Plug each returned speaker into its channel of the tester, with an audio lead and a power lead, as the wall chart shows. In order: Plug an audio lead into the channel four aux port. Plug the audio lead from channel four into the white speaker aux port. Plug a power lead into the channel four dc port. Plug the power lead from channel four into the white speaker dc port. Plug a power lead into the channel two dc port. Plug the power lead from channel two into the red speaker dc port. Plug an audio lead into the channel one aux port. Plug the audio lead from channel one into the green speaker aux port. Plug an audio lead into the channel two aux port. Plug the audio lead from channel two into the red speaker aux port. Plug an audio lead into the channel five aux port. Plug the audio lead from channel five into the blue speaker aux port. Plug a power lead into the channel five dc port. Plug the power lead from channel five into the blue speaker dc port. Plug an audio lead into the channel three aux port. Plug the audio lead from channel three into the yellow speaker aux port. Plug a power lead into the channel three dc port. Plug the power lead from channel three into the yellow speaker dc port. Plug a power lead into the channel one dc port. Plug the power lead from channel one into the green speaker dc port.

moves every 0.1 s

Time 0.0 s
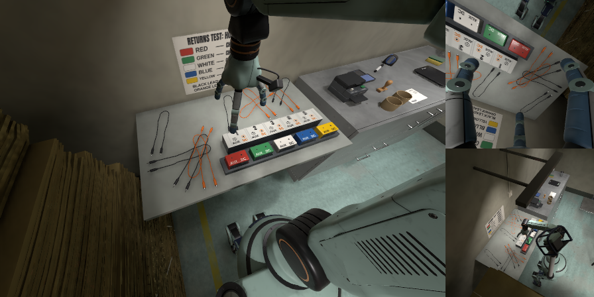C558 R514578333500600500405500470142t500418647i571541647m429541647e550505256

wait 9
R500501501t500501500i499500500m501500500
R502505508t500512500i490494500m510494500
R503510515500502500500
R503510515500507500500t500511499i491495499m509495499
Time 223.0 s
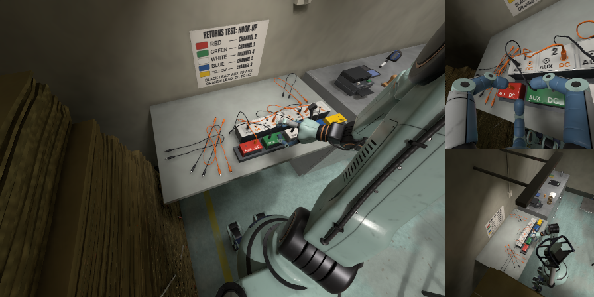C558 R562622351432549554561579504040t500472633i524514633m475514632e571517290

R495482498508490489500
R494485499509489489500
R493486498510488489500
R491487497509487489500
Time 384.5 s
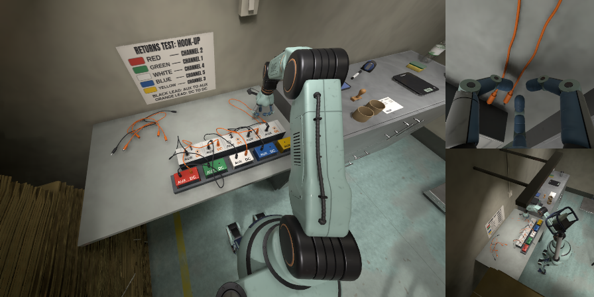C558 R557654405500600500588499547024t500479633i517510633m483510633e552550329

R508507491500490500500
R506508493500492500500
R504510494499494500500
R503512496
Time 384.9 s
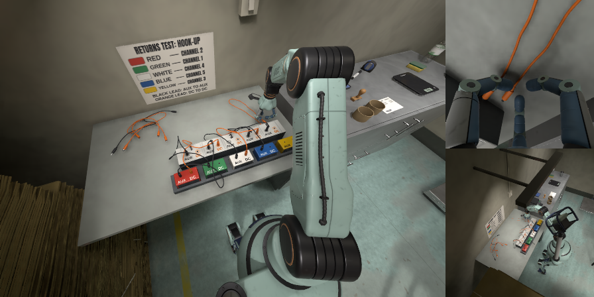C558 R561658402500600500581500559024t500479633i517510633m483510633e554549329

R502511498500499500500
R501509499
hold
R500502500t500501500
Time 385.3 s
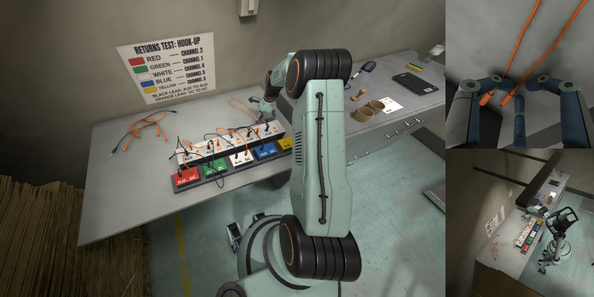C558 R561662401500600500579500561024t500480633i517510633m483510633e554551330

hold
hold
Rm500501500
R500503500i500500499
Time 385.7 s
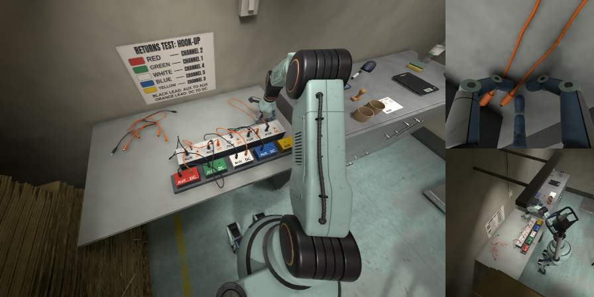C558 R561662401500600500579500561023t500480633i517510633m483510633e554551330

R500504500
R500504500
Rt500499500
Ri500500501
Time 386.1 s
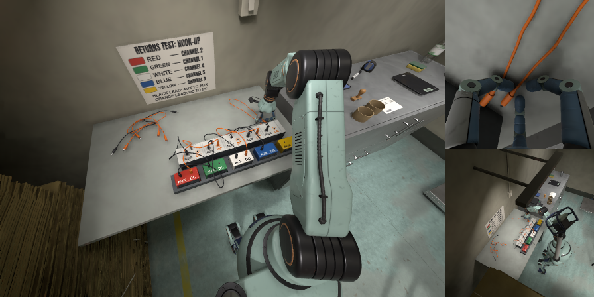C558 R561662401500600500579500561023t500481632i517510632m483510632e554551330

Rm499500501
Rt500499501
Rt500504501i496498501m503498501
hold
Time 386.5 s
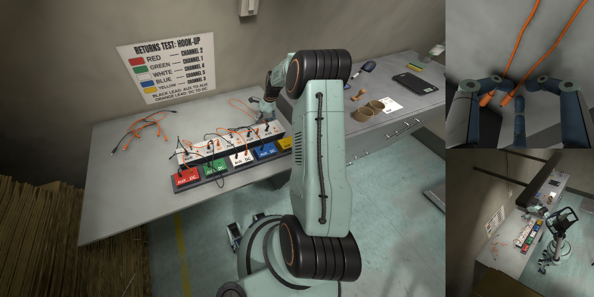C558 R561662401500600500579500561022t500481632i516509632m483510632e554551330

R499504501t500504501m504498501
Rt500504500i496498500m504498500
Ri496498500m504498500
Rt500503501m504498501
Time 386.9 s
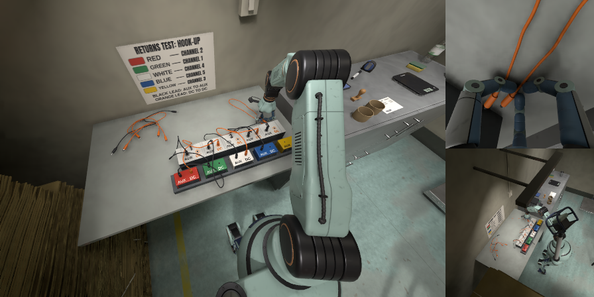C558 R561662401500600500579500561011t500486632i511507632m488507632e554551330

Rt500503501i497498501m503498501
Rt500503501i497498501m503498501
Rt500501501i496498501m504498501
R500504500t500499500i496497500m504497500
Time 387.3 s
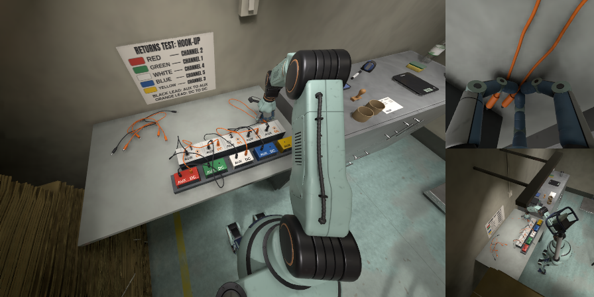C557 R561662401500600500579500561005t500488633i508505633m491505633e554551330

Ri496497500m504497500
Ri495497500m505497500
hold
Ri495498500m505497500
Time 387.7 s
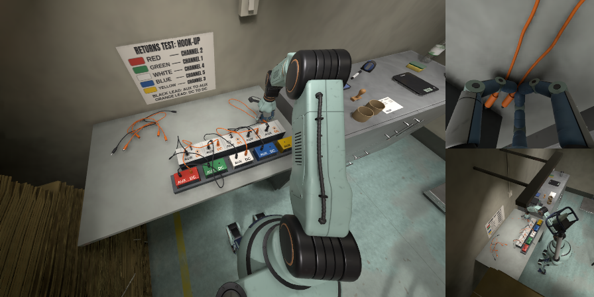C558 R561661401500600500579500561003t500486633i506503633m493504633e554551330

Ri494497499m506497499
hold
Ri496499498m504498498
Rt500508495i490496492m510495492
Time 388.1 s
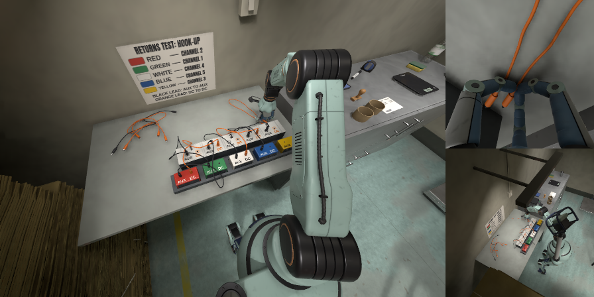C558 R561661401500600500579499561002t500485633i505502634m494503634e554551330

Rt500514491i483491484m517491484
R499505499t500518487i478488477m522488477
Rm521488479
hold
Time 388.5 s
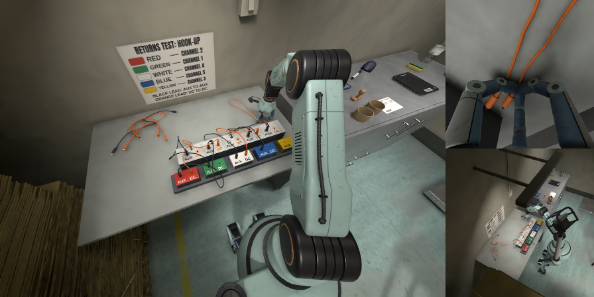C558 R561662401500600500579500561000t500488632i505502632m495502632e554551330

hold
hold
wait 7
Ri478489479
R500502499
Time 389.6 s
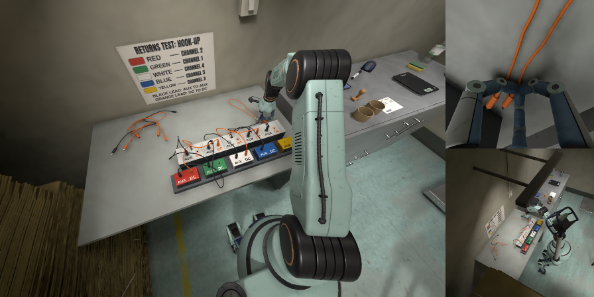C558 R561662401500600500579500561000t500488632i505502632m495502632e554551330

R500499499
R500495499
R500491500t500514490i480490481m520489482
R500487500t500510493i484492487m515492487
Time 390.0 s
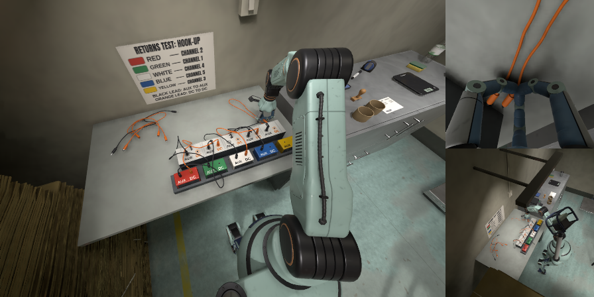C558 R561660401500600500579500561000t500488632i505502633m495502632e554550329

R500484500t500507495i488494491m511494491
R500484500
R500484500m511494491
R500487500
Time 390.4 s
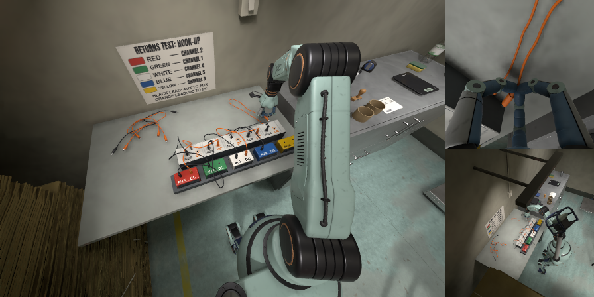C558 R561653401500600500579500561000t500487633i505502633m495502633e554546327

hold
hold
hold
R506493503500500501500t500510493i486493488m514493489
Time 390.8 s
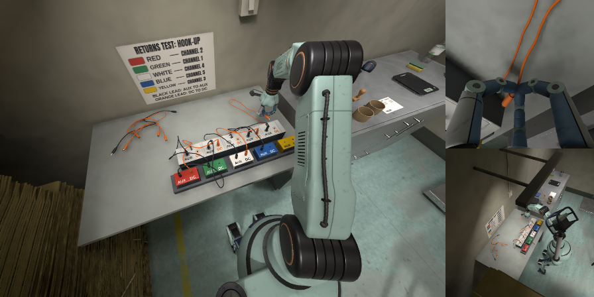C558 R561651401500600500580500561000t500487633i505502633m495502633e554546326

R513486506501500503500i485493488m514492488
R517483508502499507500
R518483508504498511500
R519480508507498514500
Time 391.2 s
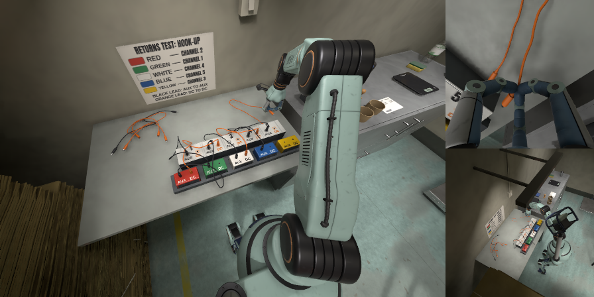C558 R567645404490599503578505562000t500487633i505501633m495502633e559545325

R521477507509497515500
R520474506510497516500t500511492i484492486m515492487
R517474505511496515500i484492487
R514474503512496513500t500512491i482491484m517491485
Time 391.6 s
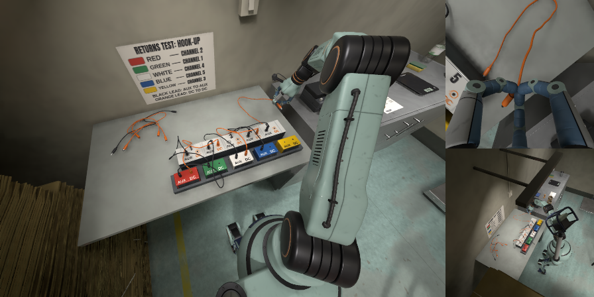C558 R575634407468593517573513567000t500487633i505501633m495502633e568542321

R511473501513496513500t500510493i485493487m514492488
R508472499514496513500t500511492i484492486m516492487
R505472496514496512500
R500473490514497512500
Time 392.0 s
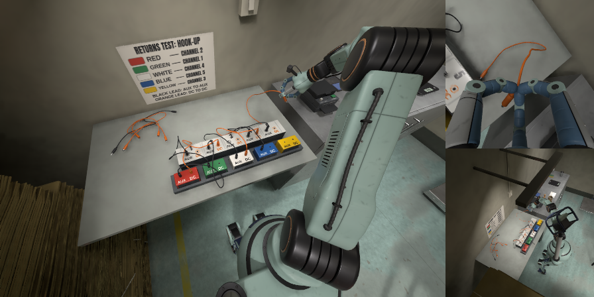C558 R578621407451581533567511574000t500487633i505501633m495502633e574536315

R497475485515498512500t500513491i481491483m518490484
R494478479515499512500t500515489i479489480m520489481
R492482474514500512500t500517486i477488476m522488477
R491489469513502512500t500519485i475487473m524487474
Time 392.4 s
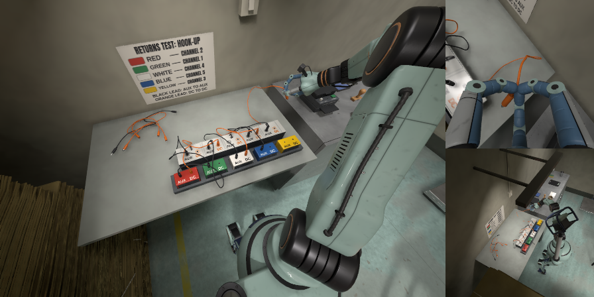C558 R575611399438562548564505576000t500488632i505501633m495502632e574528306

R489496466513505512500t500521483i474486470m526486471
R488503464513507511500
R487509464512509510500
R489518469511511508500i473486470
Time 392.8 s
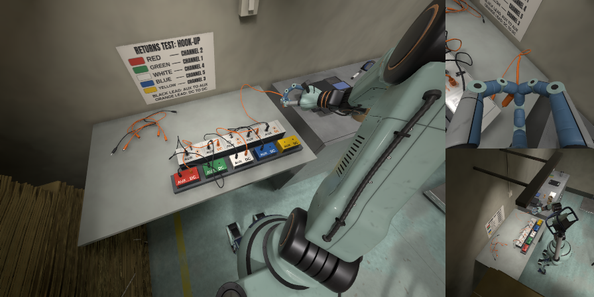C558 R570610386435543563570502571000t500489632i505501633m495502632e573522299

R491526475510512505500t500519484i475487472m525486473
R494531484508512502500t500515488i478489479m522488479
R496532492506510499500t500512491i482491484m518490485
R498528497503506499500t500510493i485493488m515492488
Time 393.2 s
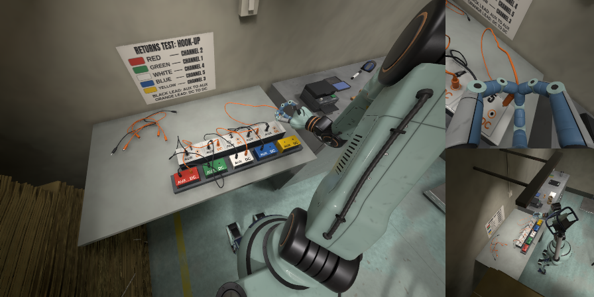C558 R567623377448529580583496556000t500489633i505501633m495502633e575526303

R499522499501503499500
R500513499i484492487
R500504500500500500500
R500500500
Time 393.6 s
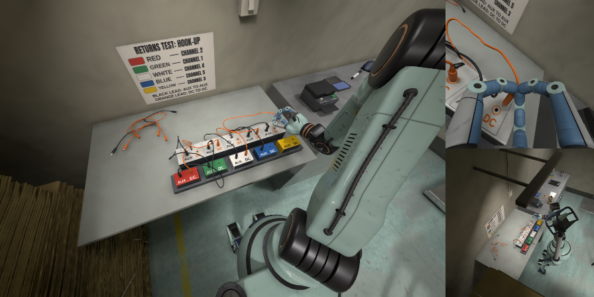C558 R567629377450529582584495553000t500488633i505502634m495503633e577530307

hold
hold
R499503497
R499507495
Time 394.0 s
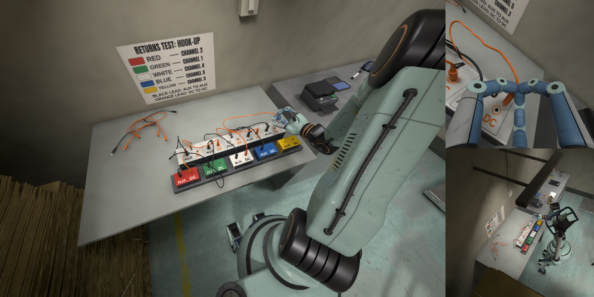C558 R567629377450529582584495554000t500488633i505502634m495502633e577530307

R499509495
R499509496
R500508499
R500506502
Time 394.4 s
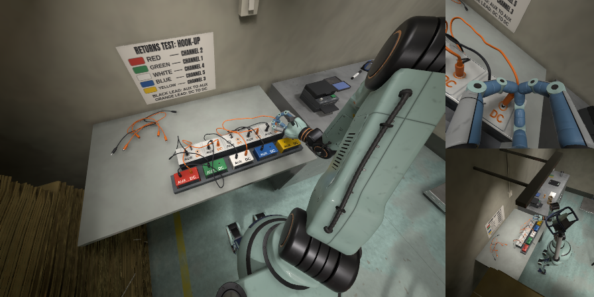C558 R567633375450529582584495554000t500488633i505502634m495502633e579532309

R500505503
R500505502
R501503499498499497500t500512491i483491485m516491486
R502501497495499493500t500514490i480490482m519489483
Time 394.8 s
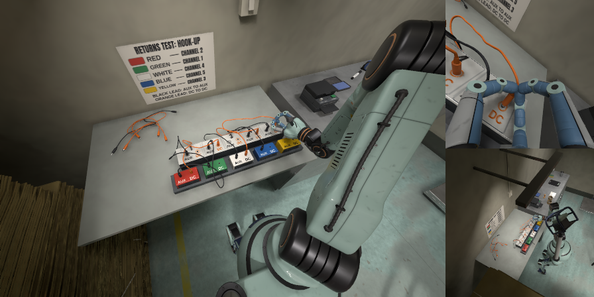C558 R567634376450529581584495554000t500488633i505502634m495503633e579533310

R503500495494499492500t500516487i478489478m521488479
R503500494493498492500t500518486i476488475m523487476
R503501495493498491500t500519484i474486472m525486473
R503501496494499491500t500521482i473486468m526485469
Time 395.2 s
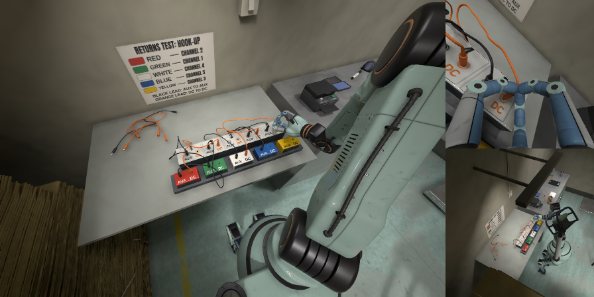C558 R568634374452543577582489557000t500489633i505502633m495503633e575527305

R501501497496499495500t500518485i475487473m524486474
Rt500517487i476488476m523487477
Rt500517486i476488475m523487476
Rt500518485i475487474m524487475
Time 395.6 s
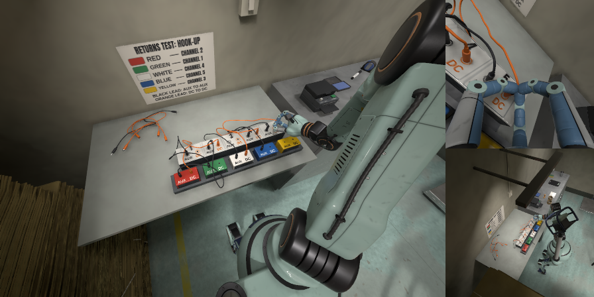C558 R568634373454548575581488558000t500489633i505501633m495502633e573525303

Ri475487473m524486474
R501504499t500519484m525486473
R501506499i474486472
R500508499i474486471m526485472
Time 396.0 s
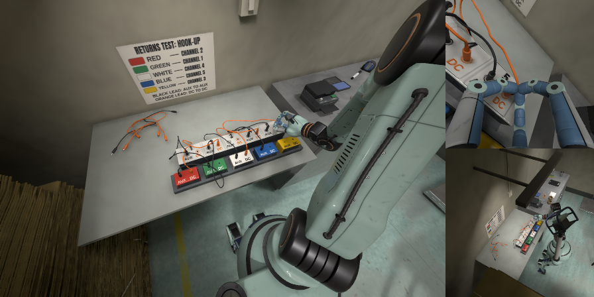C557 R568635373454547575581487558000t500489633i505501633m495503633e574525303

R500510499t500520483i473486470m526485471
R500511500i473486469m526485470
R501509500t500520482m527485469
Rt500520483i473486470m526485471
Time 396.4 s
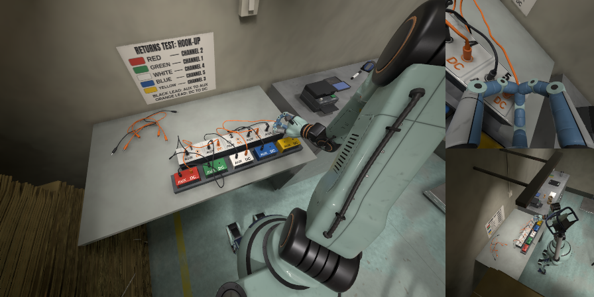C557 R569636373453547575580487558000t500489633i505501633m495503633e575526305

Rt500518485i475487474m524486475
Rt500515488i478489479m521488479
Rt500513490i480490482m519489483
Rt500512491i482491484m517490485
R500505500t500505495i490496491m509495491
R500501499t500493499i506505497m493504497
R500500500t500485501i518512499m482511500
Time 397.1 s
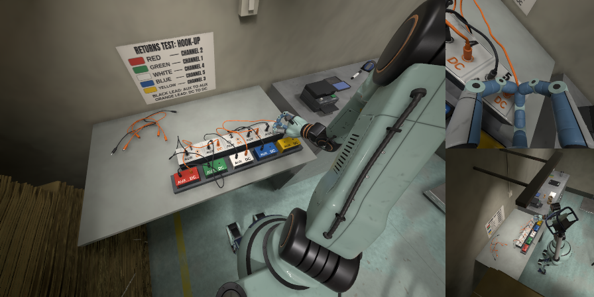C558 R568636373454548575581488558001t500487632i506502632m494503632e574526304

R501500500t500483502i520513500m480511501
Rm485508502
Rt500496500i507504501
R500499499t500500499m498501500
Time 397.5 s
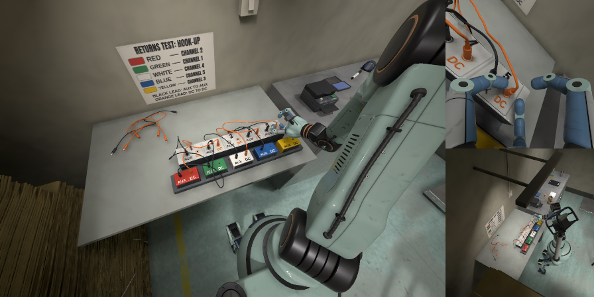C558 R568636373454548575581488558041t500471634i525514632m476514633e574526304

R502494496
R505488492
R507481489
R508475488
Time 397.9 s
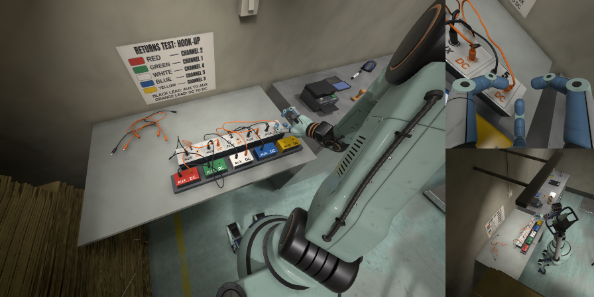C558 R571630369454548575581488558040t500472633i525514633m476514633e573522299

R506472491499499502500
R504471495497496505500
R503473499494493507500
R502478502491490508500
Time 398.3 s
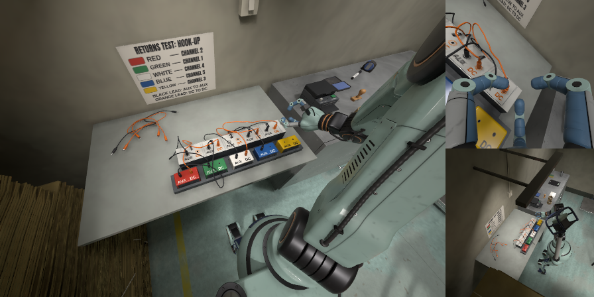C558 R572618367445548568577497564040t500472633i525514633m476514633e570517291

R500480504489488507500
R499482506488487504500
R497483507487487501500
R496485509487488499500
